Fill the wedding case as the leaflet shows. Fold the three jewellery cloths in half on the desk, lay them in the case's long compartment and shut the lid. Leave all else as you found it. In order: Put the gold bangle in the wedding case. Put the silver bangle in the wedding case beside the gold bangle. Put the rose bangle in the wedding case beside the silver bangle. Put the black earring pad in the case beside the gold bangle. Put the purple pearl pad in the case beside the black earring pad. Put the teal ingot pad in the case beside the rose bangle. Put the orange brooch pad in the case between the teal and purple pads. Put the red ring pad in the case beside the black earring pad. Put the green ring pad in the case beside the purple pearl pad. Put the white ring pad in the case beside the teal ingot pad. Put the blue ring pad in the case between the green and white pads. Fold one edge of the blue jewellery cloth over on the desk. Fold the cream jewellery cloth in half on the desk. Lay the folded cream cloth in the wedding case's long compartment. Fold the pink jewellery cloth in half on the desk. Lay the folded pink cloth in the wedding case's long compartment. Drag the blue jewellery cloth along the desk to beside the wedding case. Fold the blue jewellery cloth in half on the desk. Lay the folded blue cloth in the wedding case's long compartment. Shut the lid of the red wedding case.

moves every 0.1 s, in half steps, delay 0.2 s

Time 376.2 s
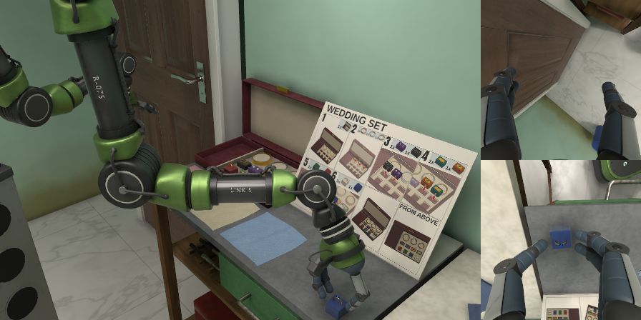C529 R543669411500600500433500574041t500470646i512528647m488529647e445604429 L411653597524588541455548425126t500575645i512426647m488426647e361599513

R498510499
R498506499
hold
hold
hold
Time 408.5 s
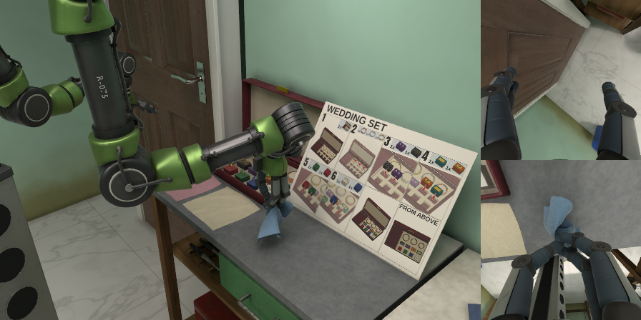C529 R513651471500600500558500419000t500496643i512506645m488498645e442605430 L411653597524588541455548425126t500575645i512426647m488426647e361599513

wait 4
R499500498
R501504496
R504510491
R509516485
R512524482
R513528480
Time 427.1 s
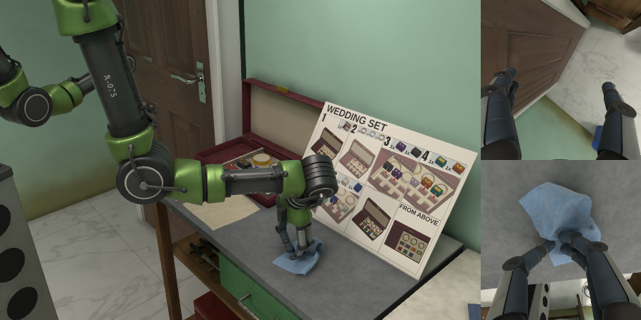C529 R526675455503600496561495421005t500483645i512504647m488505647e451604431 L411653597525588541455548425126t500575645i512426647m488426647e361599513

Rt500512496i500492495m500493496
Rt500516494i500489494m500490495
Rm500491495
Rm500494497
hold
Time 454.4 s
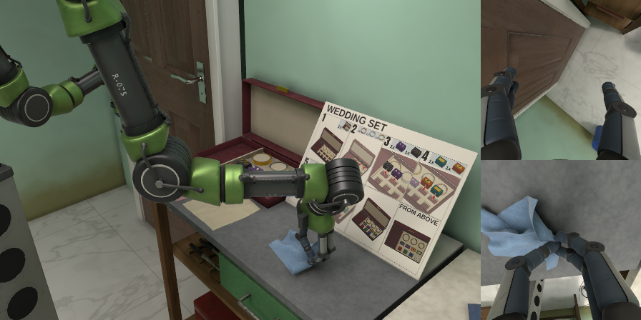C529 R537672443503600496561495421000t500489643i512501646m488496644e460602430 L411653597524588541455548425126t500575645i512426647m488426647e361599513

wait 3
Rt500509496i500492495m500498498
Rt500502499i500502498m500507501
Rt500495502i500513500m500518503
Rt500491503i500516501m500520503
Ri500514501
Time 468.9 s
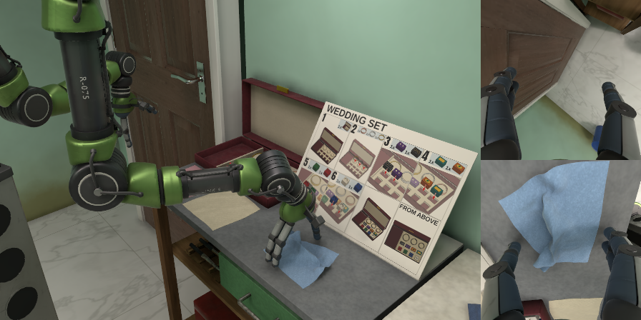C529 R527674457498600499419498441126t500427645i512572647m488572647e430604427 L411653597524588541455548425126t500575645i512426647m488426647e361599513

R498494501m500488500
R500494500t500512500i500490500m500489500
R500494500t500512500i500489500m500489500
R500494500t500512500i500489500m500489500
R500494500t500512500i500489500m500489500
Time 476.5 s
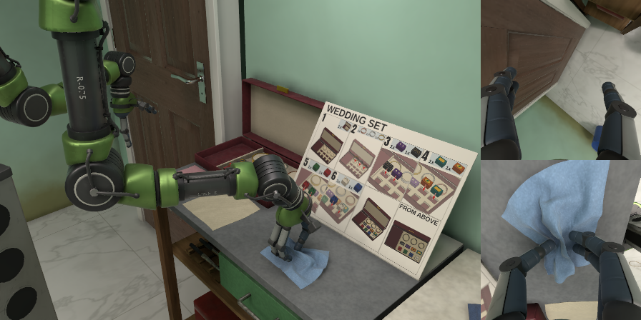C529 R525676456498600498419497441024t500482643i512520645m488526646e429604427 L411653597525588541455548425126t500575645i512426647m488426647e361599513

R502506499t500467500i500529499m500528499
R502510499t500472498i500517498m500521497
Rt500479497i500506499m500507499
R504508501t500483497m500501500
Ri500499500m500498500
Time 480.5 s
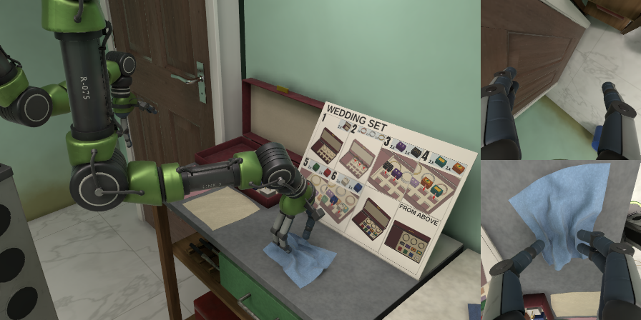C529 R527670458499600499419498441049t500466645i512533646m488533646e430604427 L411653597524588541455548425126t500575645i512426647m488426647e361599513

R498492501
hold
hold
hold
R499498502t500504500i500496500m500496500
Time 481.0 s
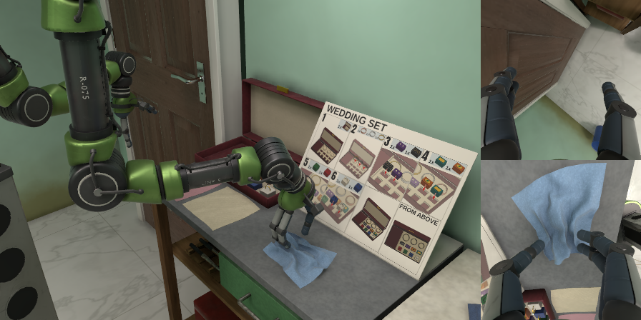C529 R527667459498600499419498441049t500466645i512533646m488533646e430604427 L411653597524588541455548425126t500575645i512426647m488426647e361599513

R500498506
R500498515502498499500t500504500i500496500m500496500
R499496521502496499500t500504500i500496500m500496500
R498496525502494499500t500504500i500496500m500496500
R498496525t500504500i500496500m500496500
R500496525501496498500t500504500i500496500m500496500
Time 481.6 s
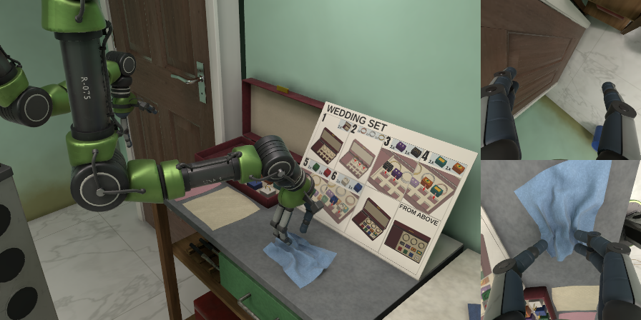C529 R527667462499600499420499440039t500471645i512527646m488527646e431604427 L411653597524588541455548425126t500575645i512426647m488426647e361599513

R500498525501496498500t500504500i500496500m500496500
R500500525t500504500i500496500m500496500
R500502525t500504500i500496500m500496500
R502504524500498500500t500504500i500496500m500496500
R502506522t500504500i500496500m500496500
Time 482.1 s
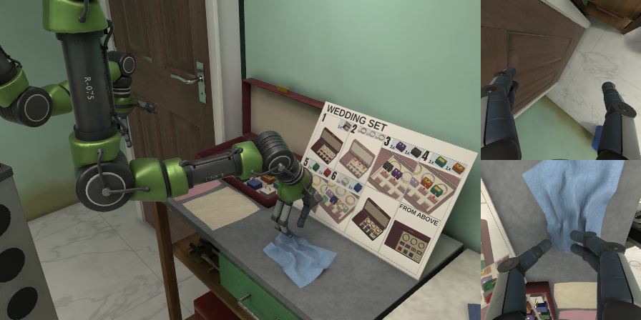C529 R527667468500600500422500438027t500478645i512522646m488522646e432604427 L411653597524588541455548425126t500575645i512426647m488426647e361599513

R501510518t500504500i500496500m500496500
R499514513t500504500i500496500m500496500
R498520507t500504500i500496500m500496500
R497522503t500504500i500496500m500496500
R498520499t500504500i500496500m500496500
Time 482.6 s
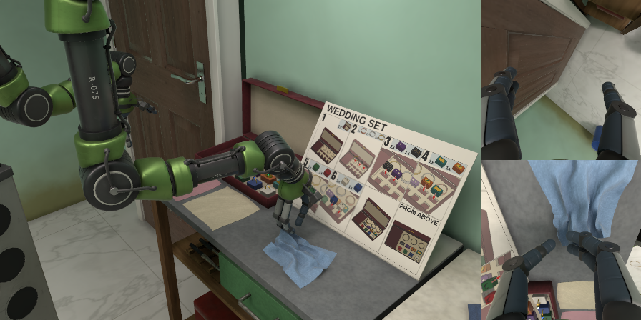C529 R528669472500600500422499437015t500484645i512516646m488516646e435604427 L411653597524588541455548425126t500575645i512426647m488426647e361599513

R498514499t500504500i500496500m500496500
Rt500504500i500496500m500496500
R499502498t500504500i500496500m500496500
Rt500504500i500496500m500496500
Rt500504500i500496500m500496500
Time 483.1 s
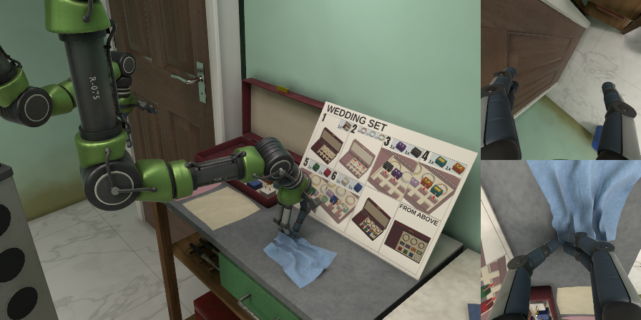C529 R527673473499600500422499437003t500490645i512510646m488510646e435605428 L411653597524588541455548425126t500575645i512426647m488426647e361599513

Rt500504500i500496500m500496500
Rt500504500i500496500m500496500
R498502499t500504500i500496500m500496500
R498504499t500504500i500495500m500495500
R498508499t500502499i500499499m500498499
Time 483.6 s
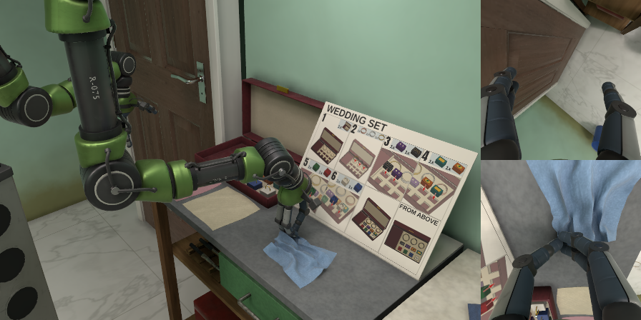C529 R527673472500600500422500437000t500495646i512505647m488505647e435605428 L411653597524588541455548425126t500575645i512426647m488426647e361599513

R500508500t500508496i500494497m500494497
R500510500t500514493i500489495m500490495
R500510500t500516491i500487494m500487494
R498510499t500515492
R499498498
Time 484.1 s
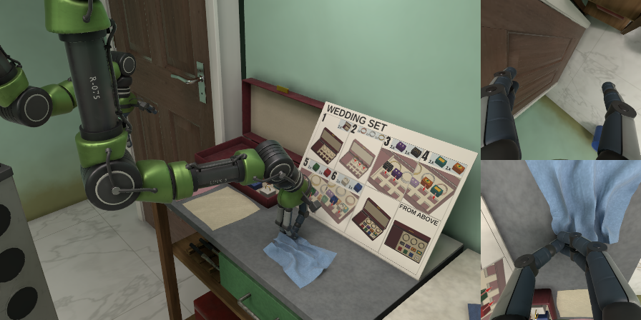C529 R527675473499600500422499437000t500498645i512503646m488503646e435605428 L411653597525588541455548425126t500575645i512426647m488426647e361599513

hold
hold
hold
hold
R498498499
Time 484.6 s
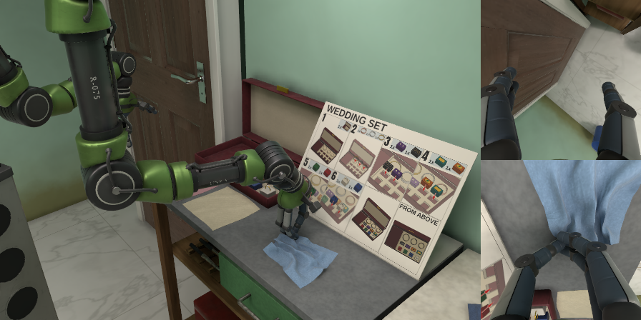C529 R527675473499600500422499437000t500498644i512503646m488503646e436605428 L411653597524588541455548425126t500575645i512426647m488426647e361599513

hold
R500500500
R503500503
R510502506
R513502509
R517502510
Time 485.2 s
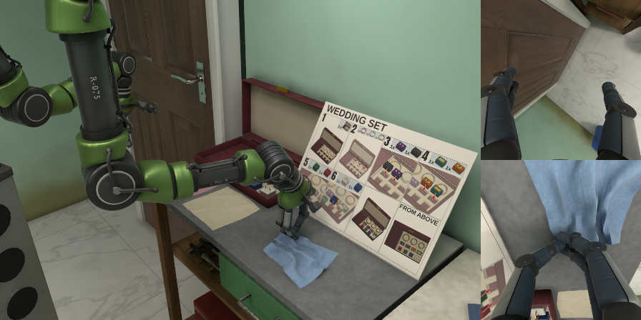C529 R528675473500600500422499437000t500498644i512503646m488503646e436605428 L411653597524588541455548425126t500575645i512426647m488426647e361599513

R518502512
R520502511
R518502514
R518502514
R520502513
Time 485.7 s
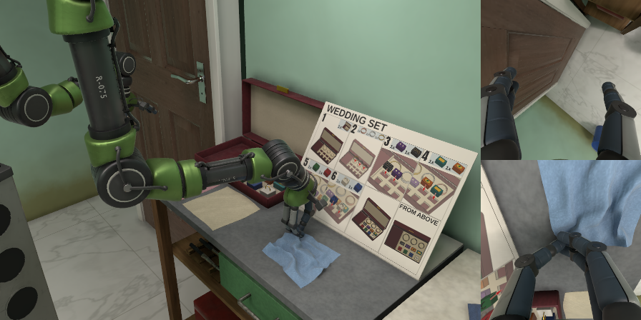C529 R532676475500600500422499437000t500498644i512503646m488503646e440605430 L411653597525588541455548425126t500575645i512426647m488426647e361599513

R520500513
R518500512
R515502511
hold
R505500503
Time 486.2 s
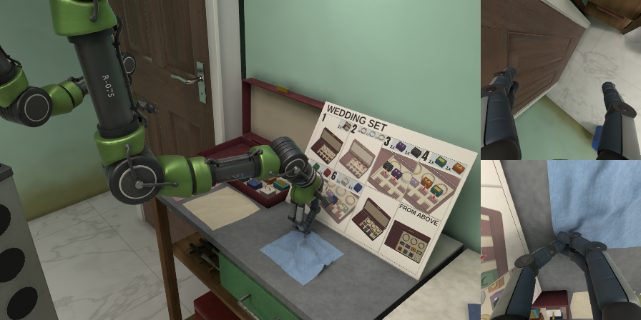C529 R536676478500600499422499437000t500498644i512503646m488503646e445604432 L411653597525588541455548425126t500575645i512426647m488426647e361599513

hold
hold
hold
R498496499
R495488497t500507495i500493496m500494496
R495474495t500495499i500504499m500505499
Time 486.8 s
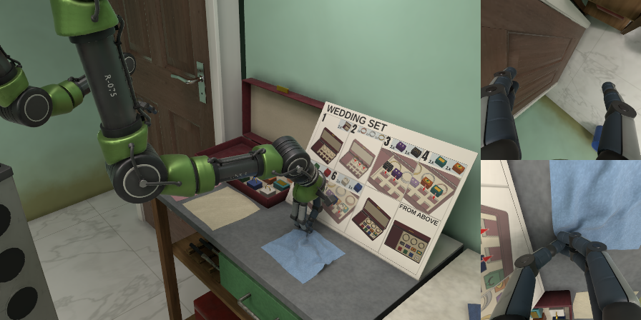C529 R537676479500600500422499437000t500498644i512503646m488503646e446604433 L411653597525588541455548425126t500575645i512426647m488426647e361599513

R494462491502498499500t500485501i500513500m500513500
R496460485502488499500t500485502i500513501m500513501
R496468476500478500500i500510501
R500480467500468500500
R501490463500462500500
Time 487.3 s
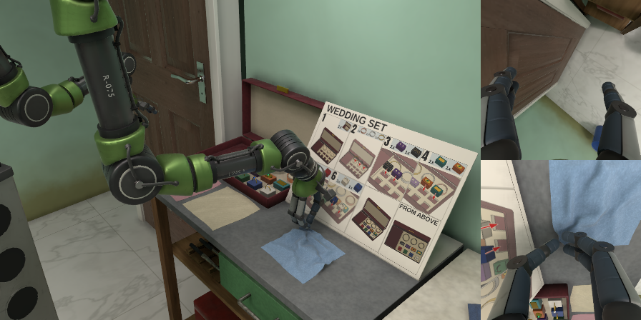C529 R537671478500600500423500436004t500489645i512510646m488510646e444604432 L411653597524588541455548425126t500575645i512426647m488426647e361599513

R504494460500458500500
R504496460500456500500
R504494462500456500500
R503494462500458500500
R502494460500458500500
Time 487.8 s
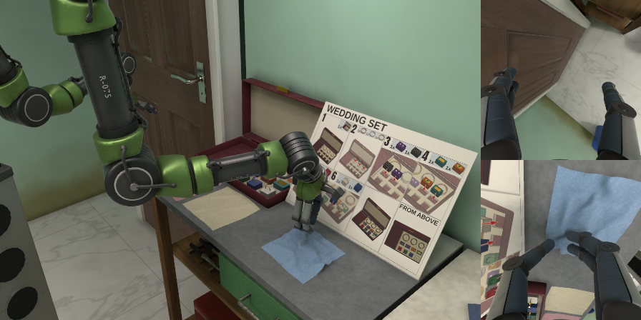C529 R537668470500600500445500416018t500482646i512517646m488517647e445604431 L411653597524588541455548425126t500575645i512426647m488426647e361599513

R502496460500458500500
R502496460500458500500
R502496460500458500500
R503496462500458500500
R503498464498456501500
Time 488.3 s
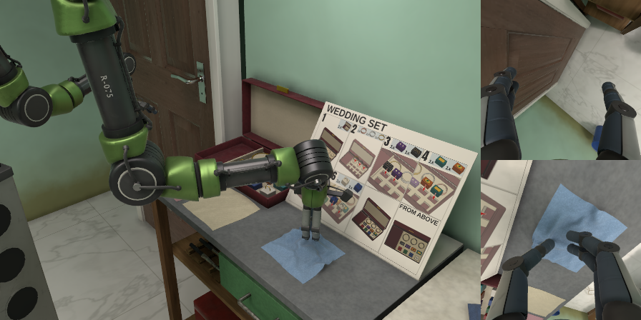C529 R538667462500600500475500403018t500482646i512517646m488517647e448604431 L411653597525588541455548425126t500575645i512426647m488426647e361599513

R506500467498456501500
R507502469496458501500
R508504473496458501500
R508504473496458499500
R508504475496458499500
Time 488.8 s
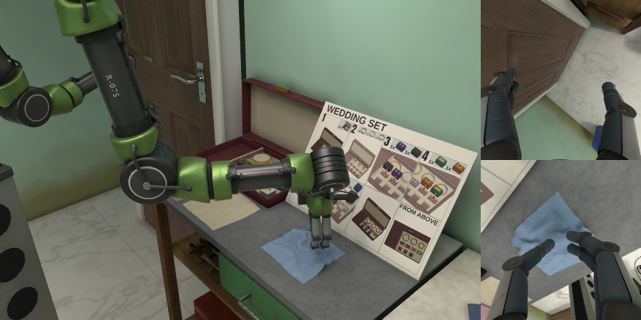C529 R539667454500600499508499400018t500482646i512517646m488517647e454603430 L411653597524588541455548425126t500575645i512426647m488426647e361599513

R508504475496458499500
R508504475498458499500
R506504476498460501500
R505504478498464501500
R506504482496468499500
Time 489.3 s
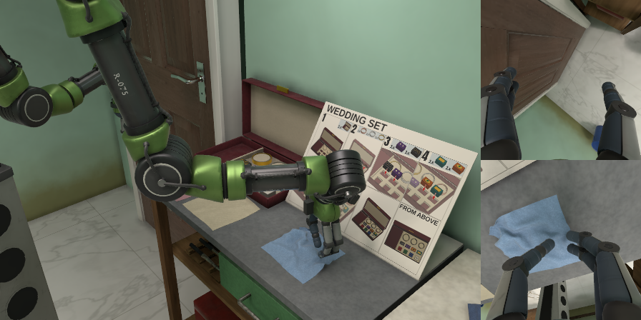C529 R541668449502600497537497407018t500482646i512517646m488517647e461602430 L411653597524588541455548425126t500575645i512426647m488426647e361599513

R503502487498476499500
R502500491498486499500
R500498494500494500500
hold
R498498499
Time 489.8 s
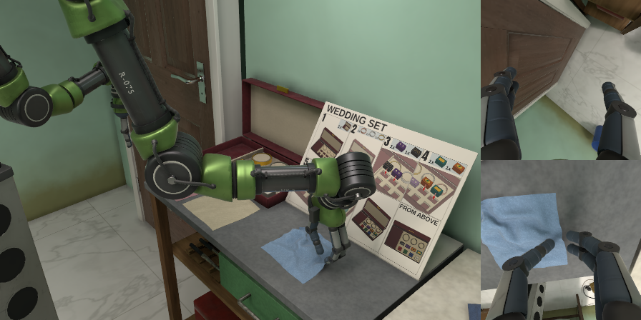C529 R543669445503600496558495419018t500482646i512517646m488517647e465601430 L411653597524588541455548425126t500575645i512426647m488426647e361599513

hold
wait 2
R496502499500498500500
R494508500502498501500
R492514502503496503500
R490518503505496505500
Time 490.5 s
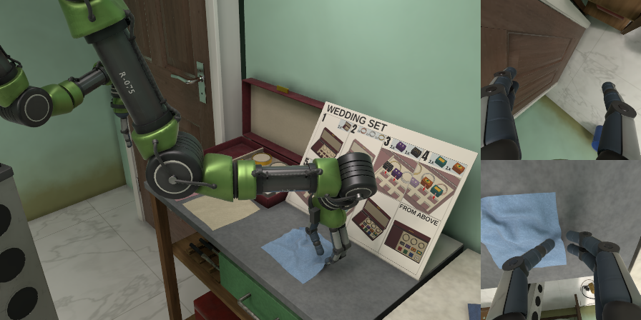C529 R543670445503600496560495420018t500482646i512517646m488517647e466601430 L411653597524588541455548425126t500575645i512426647m488426647e361599513

R490518503505496505500
R492514502505496503500
R494506502
hold
hold
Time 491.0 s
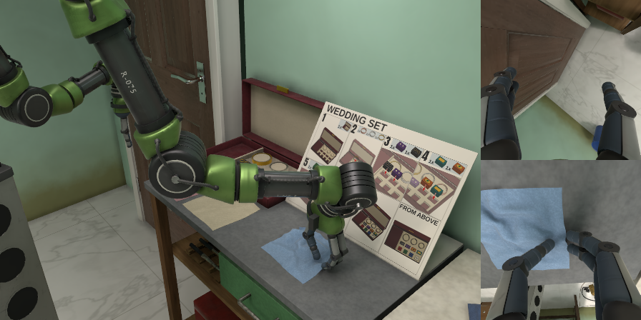C529 R541674445500600499562500422018t500482646i512517646m488517647e467600430 L411653597524588541455548425126t500575645i512426647m488426647e361599513

R498498499
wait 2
R498502499
R498504499
R498508501
R498508501
R498510501
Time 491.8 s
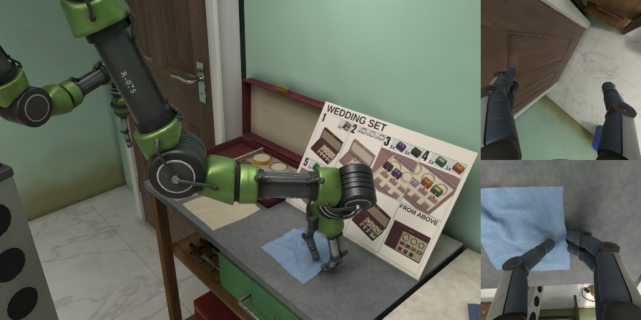C529 R541674445500600500563500422018t500482646i512517646m488517647e467600430 L411653597524588541455548425126t500575645i512426647m488426647e361599513

R499510498
R498498499
hold
hold
hold
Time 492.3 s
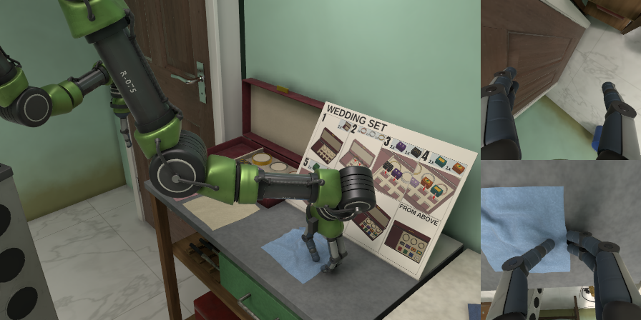C529 R541675445500600500563500422018t500482646i512517646m488517647e468600430 L411653597525588541455548425126t500575645i512426647m488426647e361599513

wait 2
Rt500504500i500497500m500497500
R499500498t500506500i500495500m500495500
Rt500506500m500495500
R499502498t500506500i500495500m500495500
Rt500506499i500495500m500495500
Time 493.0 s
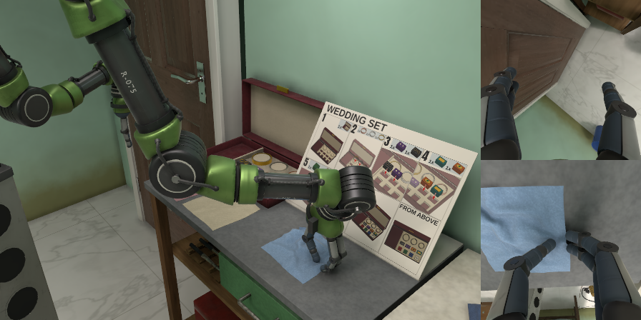C529 R541675445500600500563500422013t500484646i512514647m488515647e467600430 L411653597524588541455548425126t500575645i512426647m488426647e361599513

Rt500507499i500495500m500495500
Rt500507499i500495500m500495500
R499502498t500506500i500495500m500494500
Rt500506500i500495500m500494500
Rt500507500i500495500m500494500
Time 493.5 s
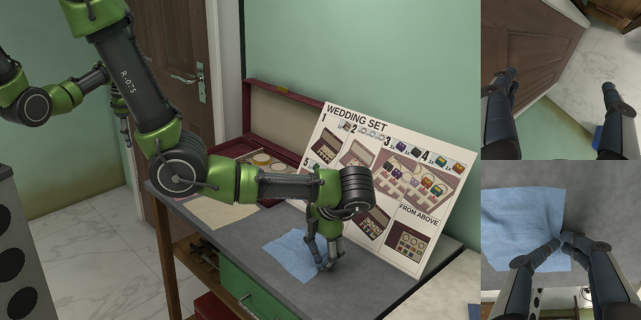C529 R541675446500600500563500422000t500491646i512508647m488507647e468600430 L411653597525588541455548425126t500575645i512426647m488426647e361599513

Rt500505498i500497499m500496499
Rt500512495i500493497m500491496
Rt500518491i500488494m500486493
R499502498t500520490i500487494m500485493
hold
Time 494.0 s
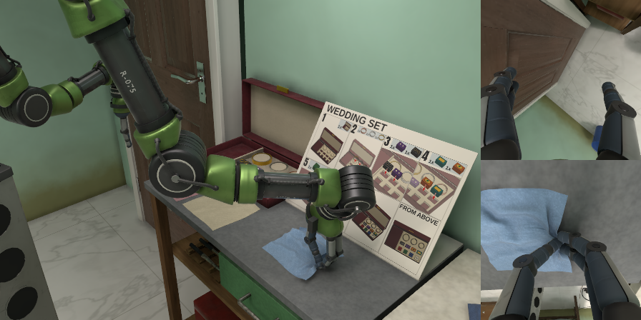C529 R541675446500600500563500422000t500492647i512503647m488504648e468600430 L411653597525588541455548425126t500575645i512426647m488426647e361599513

hold
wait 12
R499498498
R499492498
R498484501
R495476503498500499500
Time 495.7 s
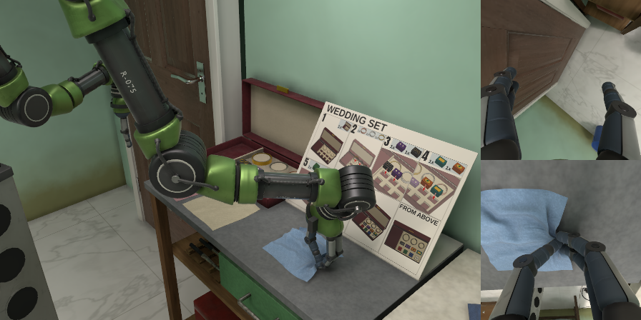C529 R541675446500600500563500422000t500494647i512502646m488504648e468600430 L411653597525588541455548425126t500575645i512426647m488426647e361599513

R490472509497500497500
R485470514495500497500t500515492
R480470520495500495500
R480470526492500494500
R475472531492500492500
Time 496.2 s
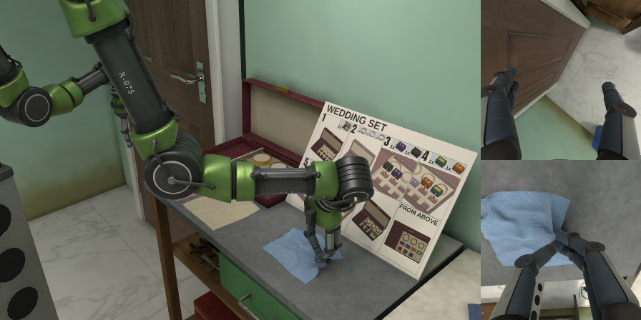C529 R540671447501600498563498422000t500497645i512501646m488502647e465601430 L411653597524588541455548425126t500575645i512426647m488426647e361599513

R472474536490500492500t500498500i500503500m500502499
R467480540489500490500
R466484544489500490500i500502500
R462490545489500490500t500502499i500499500m500499499
R464496544487500489500i500499500
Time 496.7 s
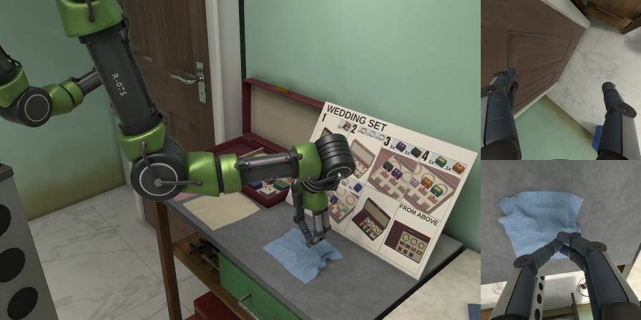C529 R535665454507599491562489423000t500495646i512503646m488504647e457603432 L411653597524588541455548425126t500575645i512426647m488426647e361599513

R466504544487500489500
R469510541489500490500
R472514536492500492500
R475518529492500494500
R479522522494500493500
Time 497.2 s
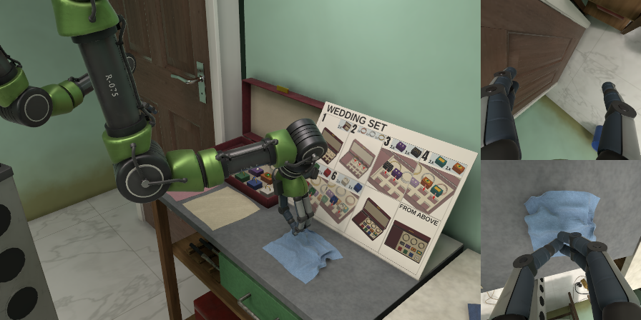C529 R528665464515597481561476424000t500495645i512503646m488504646e448604433 L411653597524588541455548425126t500575645i512426647m488426647e361599513

R484524519495500495500
R487524514
R490522509498500499500
R495518505499500498500
R496516501
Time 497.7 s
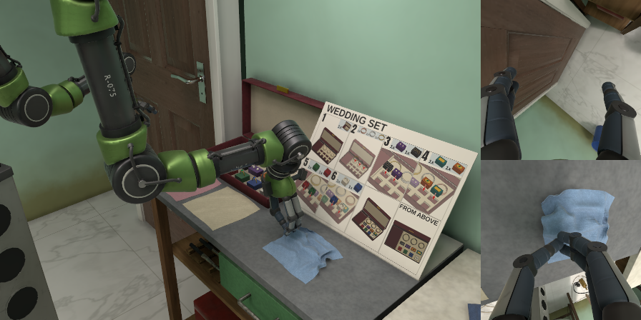C529 R524670469518595476560470426000t500495645i512503646m488504646e446604432 L411653597524588541455548425126t500575645i512426647m488426647e361599513

R498510501
hold
hold
hold
hold
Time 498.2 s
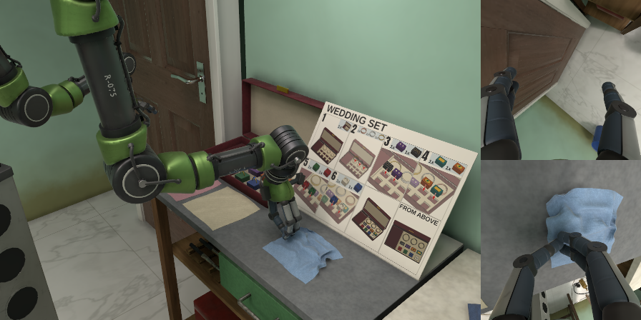C529 R523673470519595476560469426000t500495645i512503646m488504646e446604432 L411653597524588541455548425126t500575645i512426647m488426647e361599513

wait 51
R501496496t500500499i500501500m500501500
R504490491502500501500t500493500i500507500m500507500
R510482481505500505500t500485500i500515500m500514500
R518474473508500506500t500483500i500517500m500516500
R527474462511500510500t500488500
R535476452513500511500
R541484442516500512500
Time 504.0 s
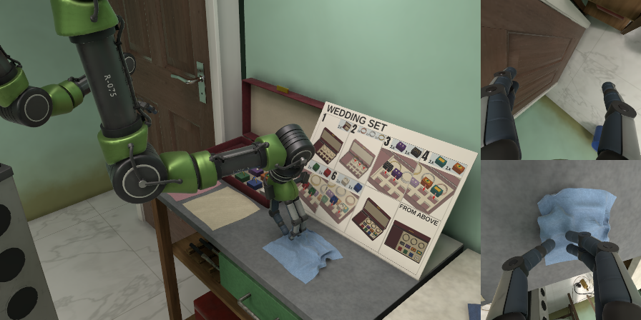C529 R525670467517596479560473425020t500480645i512518646m488517646e446604432 L411653597525588541455548425126t500575645i512426647m488426647e361599513

R544492439516500512500
R546496438516500512500m500501500
R544500439516500512500
R538506447513500511500
R530512457511500510500
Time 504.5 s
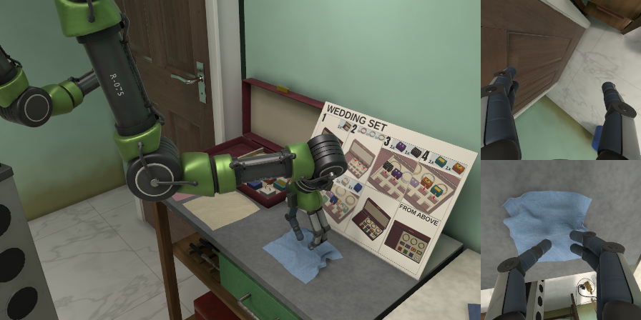C529 R535667455507599491562489423028t500477645i512522646m488522646e455603432 L411653597525588541455548425126t500575645i512426647m488426647e361599513

R519512470508500506500
R512510482
R504504491502500501500
hold
hold
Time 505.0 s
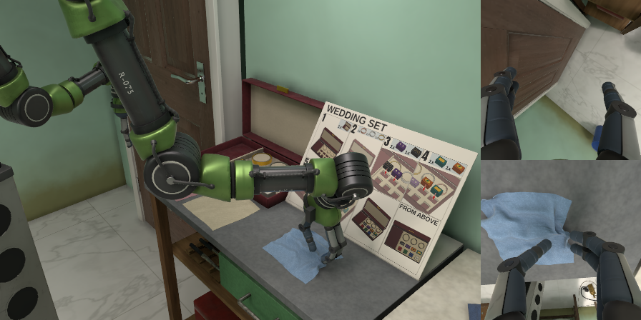C529 R540670447501600498563498422028t500477645i512522646m488522646e465601431 L411653597524588541455548425126t500575645i512426647m488426647e361599513

hold
R498502501
R498506501
R496512501
R496516499499500498500
R494516500
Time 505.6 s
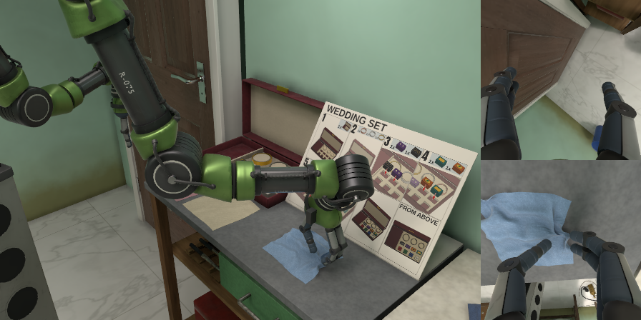C529 R540671447501600498563498422028t500477645i512522646m488522646e465601430 L411653597524588541455548425126t500575645i512426647m488426647e361599513

R496512499
R498506501
hold
hold
hold
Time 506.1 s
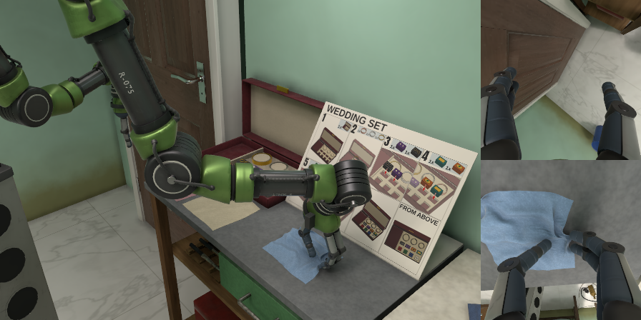C529 R540674447502600498563498422028t500477645i512522646m488522646e465601430 L411653597524588541455548425126t500575645i512426647m488426647e361599513

R498500499
R498502499
R498506499
R498508499
R498510499
R498510501
R498498499
